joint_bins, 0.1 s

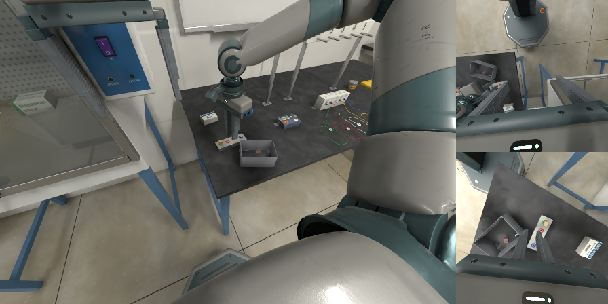R joints -49 141 48 121 110 -66 140, 510 -232 88, 1 -3 -100, 96 27 1, 22. L joints 122 17 -79 102 125 -101 92, 442 4 322, 0 0 -100, 0 100 0, 128. Torso joints 576. Camera 126 -34 479, 60 -28 -75, -43 -90 0

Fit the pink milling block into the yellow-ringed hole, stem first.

133 120 124 137 123 125 122 43 128 128 128 128 128 128 128 255 128
